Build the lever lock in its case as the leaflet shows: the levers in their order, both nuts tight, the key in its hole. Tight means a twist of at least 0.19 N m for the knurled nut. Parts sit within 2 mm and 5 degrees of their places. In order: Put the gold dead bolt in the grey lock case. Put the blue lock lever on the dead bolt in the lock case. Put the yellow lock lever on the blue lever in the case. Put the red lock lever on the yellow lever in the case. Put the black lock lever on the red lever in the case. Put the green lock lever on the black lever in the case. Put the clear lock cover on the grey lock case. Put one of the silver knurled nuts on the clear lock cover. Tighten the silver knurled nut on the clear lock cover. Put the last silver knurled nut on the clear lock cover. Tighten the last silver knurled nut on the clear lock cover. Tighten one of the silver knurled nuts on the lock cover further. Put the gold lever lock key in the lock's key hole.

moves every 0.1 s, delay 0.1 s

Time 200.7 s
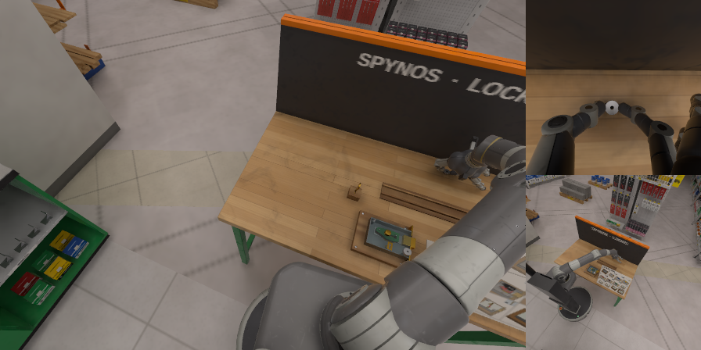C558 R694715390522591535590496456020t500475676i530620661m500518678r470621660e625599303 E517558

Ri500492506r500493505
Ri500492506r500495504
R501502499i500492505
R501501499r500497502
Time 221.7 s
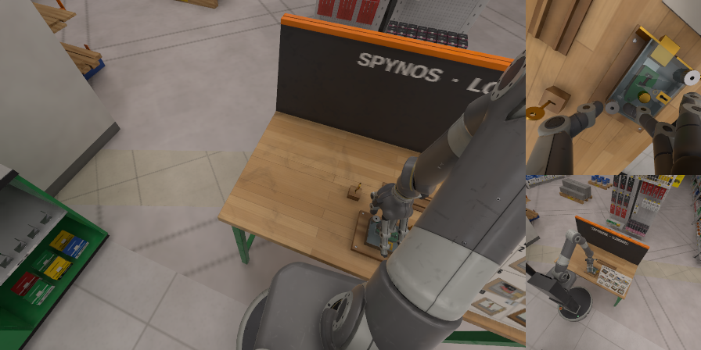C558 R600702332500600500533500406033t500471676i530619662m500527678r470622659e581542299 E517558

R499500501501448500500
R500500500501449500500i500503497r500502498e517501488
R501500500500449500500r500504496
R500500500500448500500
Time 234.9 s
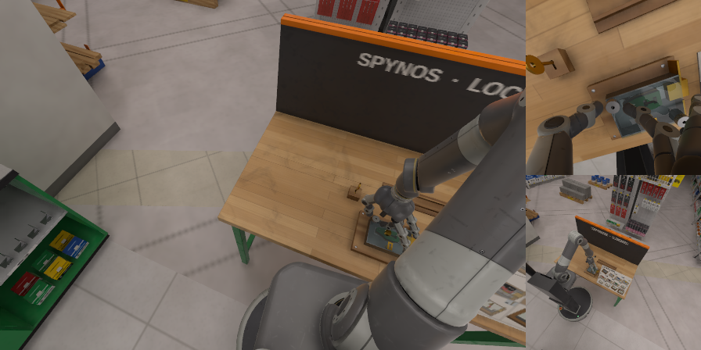C558 R600702332501600500582500443033t500470676i530624657m500527678r470624657e587542295 E517558

R499500501500448500500
R500500500500448501500
R500500500500449501500
R500500501500449500500e518505488
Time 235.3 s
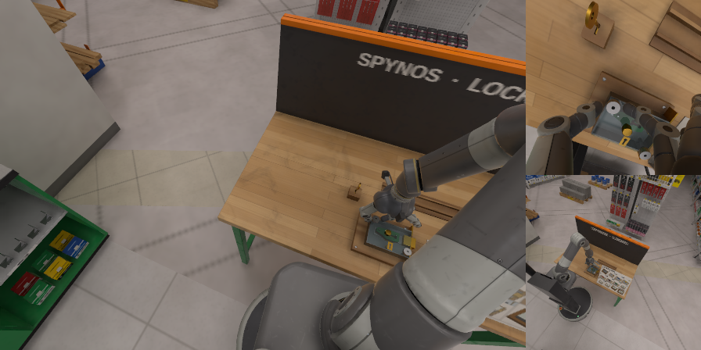C558 R600702333500600500598500520033t500470676i530625657m500527678r470624657e593544291 E517558

R500500500500448500500
R500500500500448500500t500502500m500498500
R500500500500449500500t500509500m500496500
R499501500500450500500t500504500
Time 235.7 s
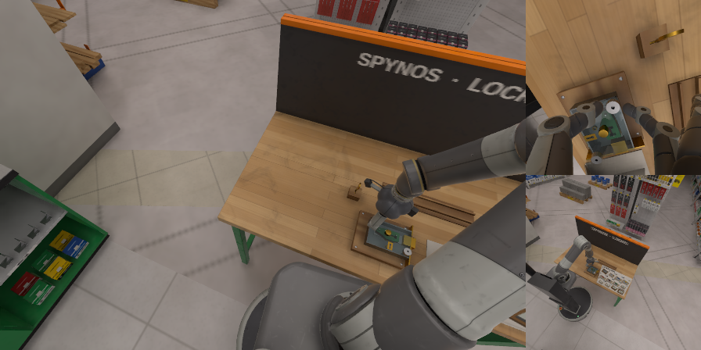C558 R600702333500600500554500584031t500471676i530625657m500526678r470624657e600546286 E517558

R500501500500467500500t500504500m500496500
R500501500500488500500t500499500m500496500
R500500500500498500500m500496500
R500500500t500501500m500499500
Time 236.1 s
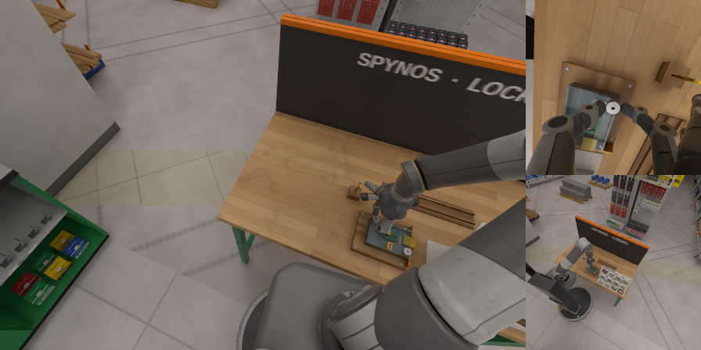C558 R600702333500600501516500599023t500475676i530625657m500521678r470624657e603547284 E517558

R500500500500502500500t500506499i500496504m500494498r500496504
R500500500500519500500t500509497i500493506m500489495r500493506e498499502
R500500500500540500500t500509497i500493506m500487495r500493506
R500500500500550500500t500510497i500492506m500487495r500492506
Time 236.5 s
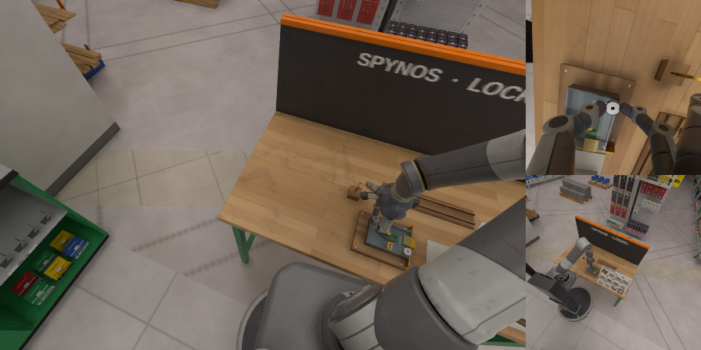C558 R600702333500600500536500593020t500477675i530620661m500520677r470620661e601546286 E517558

R501499500500552500500t500509497i500492506r500492506
R501499500500552500500i500492506r500492506
R501500500500552500500i500492505r500492505
R500500499500552500500i500492505r500492505
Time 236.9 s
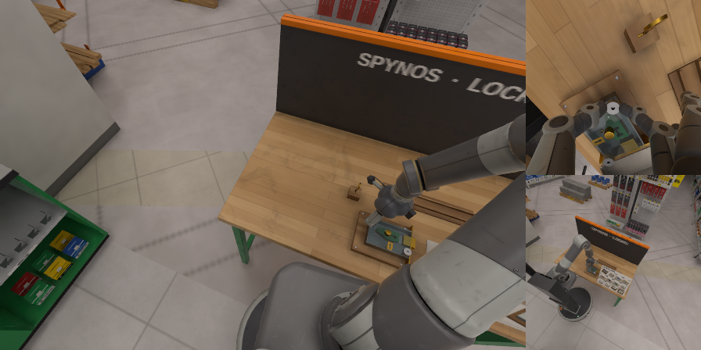C558 R600702333500600500592500539019t500477675i530611668m500519677r470611668e594544291 E517558

R500499499500552500500i500493504r500492505e487497508
R500499499500552500500i500493504r500492505
R500500499500552500500
R500500499500552500500i500495502
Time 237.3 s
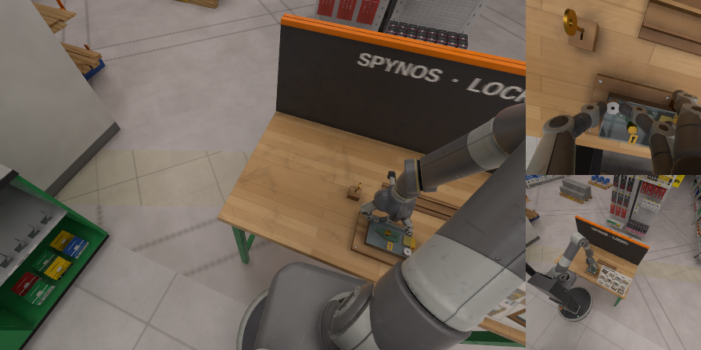C558 R600702333500600500592501461019t500477675i530602673m500519677r470601674e587543295 E517558

R500499499500552500500
R500499499500551500500i500497501e485499508
R500500499500551500500t500508498i500497501m500489497
R500500499499552500500t500503499i500499500m500495499
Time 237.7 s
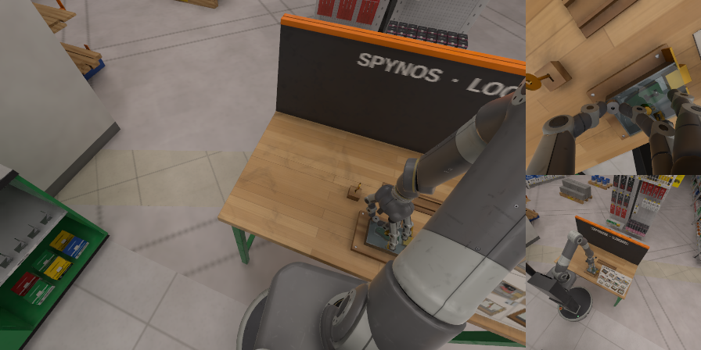C558 R600702332499600501536501407019t500477675i530597675m500519677r470599675e581542299 E517558

R499499499499550500500t500499500i500501500m500501500e485500510
R499500500500533500500t500498500m500502500
R500500500500513499500t500497500m500503500
Rt500497500m500503500
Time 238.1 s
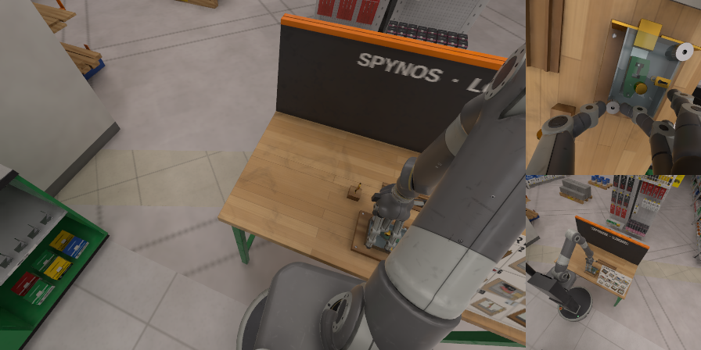C558 R600702332500600501476501403023t500475676i530598675m500521678r470599675e577542302 E517558

hold
Rt500498500i500510494m500503500r500510494
R500500499500496500500i500516490m500503500r500514491
R500499500500477500500i500516490r500515490
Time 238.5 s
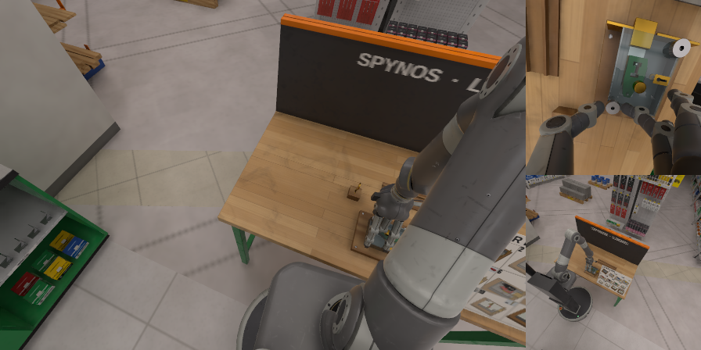C558 R600702332500600500476500403029t500472676i530603672m500525678r470604672e576542302 E517558

R500499500500457500500t500499500i500516489r500514490
R501499500500449500500i500511491r500512490
R501500500500448500500i500508494m500501500r500509493e518501488
R500500501500448500500i500504496
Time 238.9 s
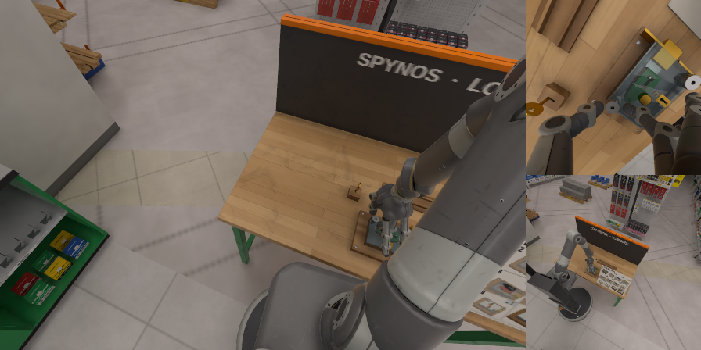C558 R600702332500600500539500408032t500471676i530621660m500526678r470621660e582542298 E517558

R500500500500448500500
R500500500500448500500i500501499
R500500500500449500500
R500500501500449500500r500500499
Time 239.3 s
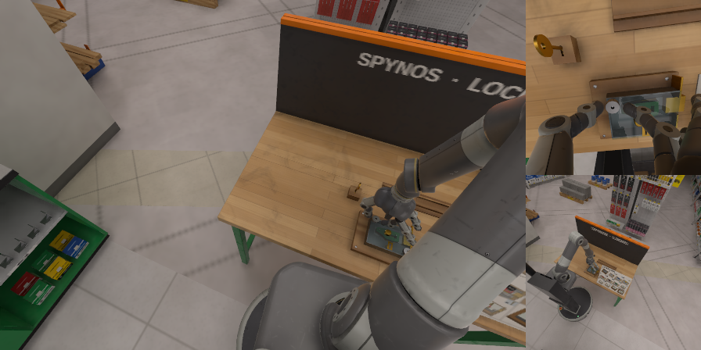C558 R601702332500600500593500464033t500471676i530624657m500527678r470624657e588542294 E517558

R500500501500448500500e520504488
R500500500500448500500r500502498
R501500500500449500500r500503497
R499500500500449500500r500503497
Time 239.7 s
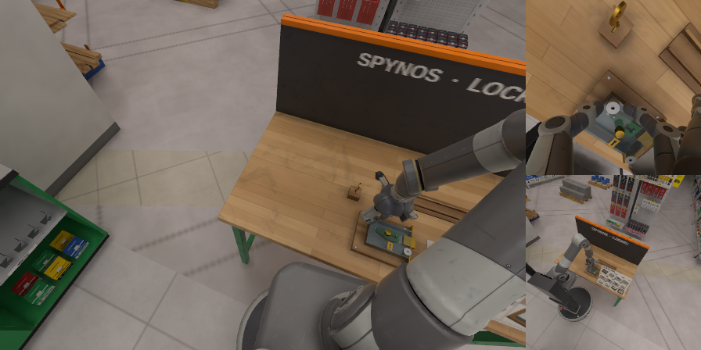C558 R600702333500600501590499543033t500471676i530625657m500527678r470621660e596544289 E517558

R499500500500448500500t500504500m500496500r500503497
R500500500499449500500t500505500r500504496
R500501500499453500500t500505500m500496500
R500501500500471500500t500505500m500496500e512506493
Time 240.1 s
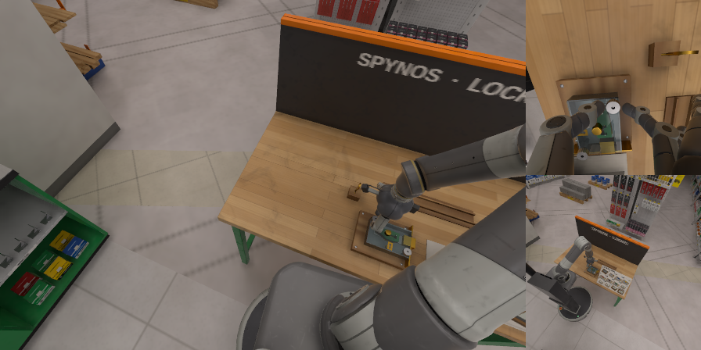C558 R600702333500600500533500594026t500475676i530625657m500524678r470620661e602546285 E517558

R500501500500490500500t500501500m500496500
Rt500499500m500496500
Rt500503499i500499501m500497499r500504496
R500500500500504500500t500507498i500494505m500492497r500501499
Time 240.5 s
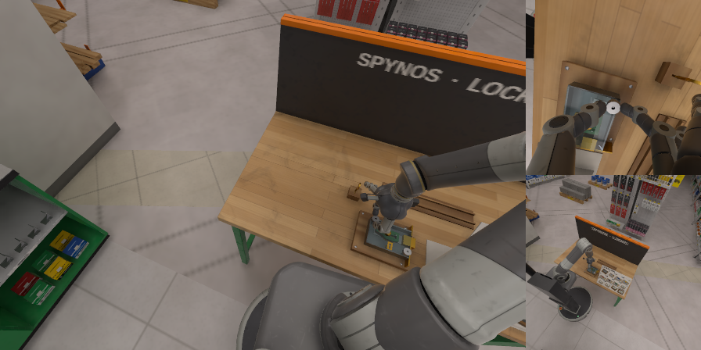C558 R600702333500600500516500599022t500475676i530624657m500521678r470620661e604547284 E517558

R500500500500523500500t500511496i500493506m500488495r500497502
R500500500500543500500i500492506r500494504
R500500500500551500500t500510497i500492506m500487496r500494504
R501499500500552500500i500492506r500497502
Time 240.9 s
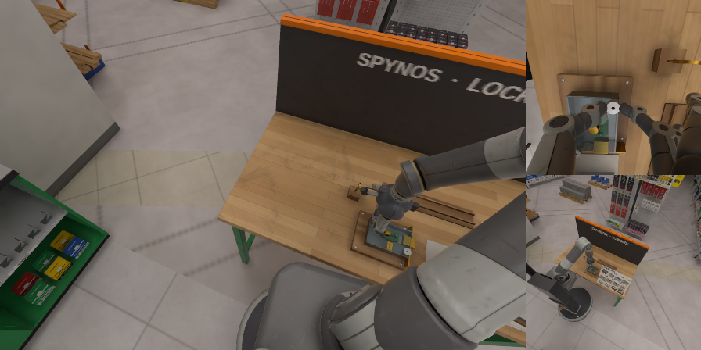C558 R600703333500600500557500582019t500477675i530617663m500520677r470611668e599545287 E517558

R501499500500552500500i500492505
R501500500500552500500i500492505m500487495r500502499
R501500500500552500500i500492505e487496507
R501500500501552500500i500492505
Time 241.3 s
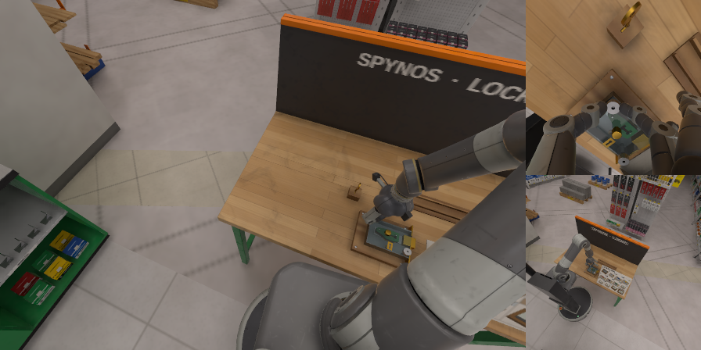C558 R601702333500600500599500516019t500477676i530607670m500520678r470606672e593544292 E517558

R500500499500552500500i500492504r500501499
R500499499500552500500i500493504
R500499499500552500500i500494503
R500500499500551500500e486498509
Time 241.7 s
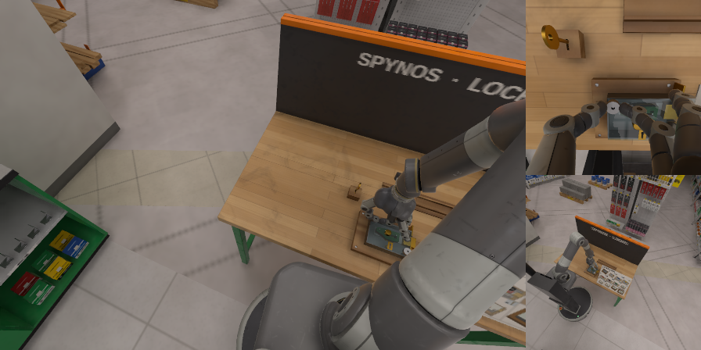C558 R600702332499600501580501439019t500477676i530598675m500520677r470604673e586542296 E517558

R500500499499551500500
R500500499499552500500t500508498m500491497r500504498
R500500499500552499500t500503499i500501500m500497499r500502499e485499509
R499499499500548499500t500499500m500501500r500499500
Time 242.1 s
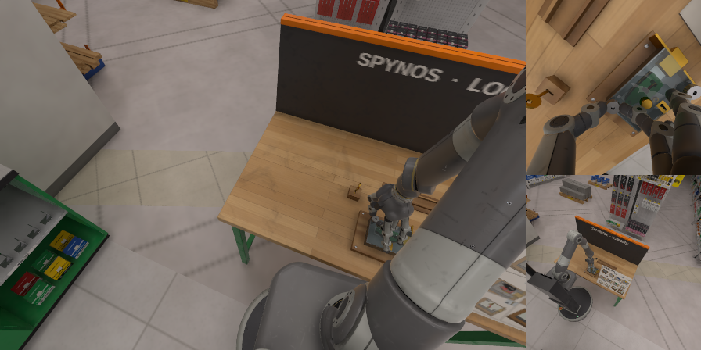C558 R600702332500600500512500401020t500477676i530595676m500520677r470605672e579542300 E517558

R500500499500529500500t500498500m500502500r500498501
R500500499500509500500t500497500m500503500
Rt500496500m500504500r500497502
Rt500495499i500513492m500504500r500511493
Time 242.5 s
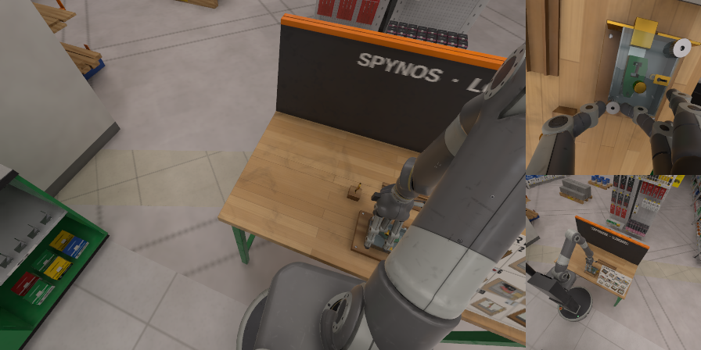C558 R600702332500600501475501403025t500474676i530597676m500523678r470603673e577542301 E517558

Rt500497499i500516491m500503500r500513491
R500500500499495500500t500499500i500516490m500502500r500517487
R500499500500475500500i500515489
R500499501500456500500i500511491r500509493
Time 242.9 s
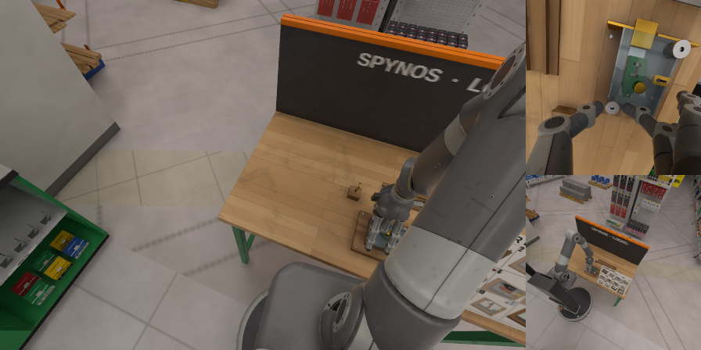C558 R600702332500600500484500401032t500471676i530613667m500526678r470614666e578542300 E517558

R501499500500449500500i500509492r500505496
R500500500500448500500r500505496
R500500501500448500500i500503497r500505496e518501489
R500500501500448500500i500502499
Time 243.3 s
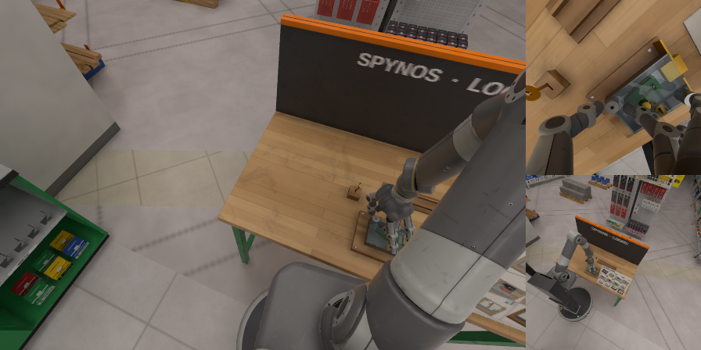C558 R600702332500600500558500419032t500471676i530623658m500527678r470620662e584542296 E517558

R501500500500449500500r500504496
R500500500500449500500
R499500501500448500500r500504496
R500500501500448500500
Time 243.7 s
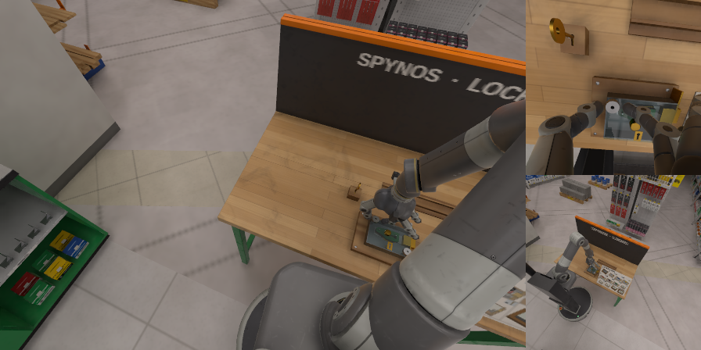C558 R600702333500600500599500485032t500471676i530625657m500527678r470621661e591543293 E517558

R500500500500448501500e519505487
R500500500500448501500
R500500500500449500500
R499500500500449500500t500505500m500496500r500503497e517506489
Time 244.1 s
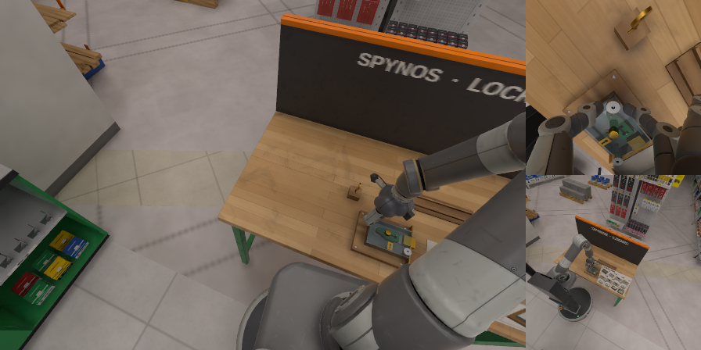C558 R600702333500600500579500561032t500471676i530625657m500527678r470621660e597545288 E517558

R499501500500448500500
R500501500500454500500t500505500m500496500
R500501500500473500500t500505500m500496500r500504496
Rt500504500m500496500
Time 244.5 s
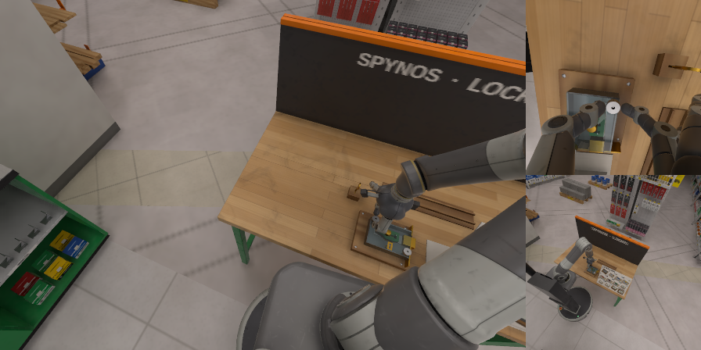C558 R600702333500600500519500598024t500476676i530625657m500523678r470620661e603547284 E517558

Rt500501500m500499500
Rt500504498i500498501m500494498r500503497
R500500501500505500500t500508497i500494505m500489496r500499501
R500500500500524500500t500510496i500493506m500486495r500495504
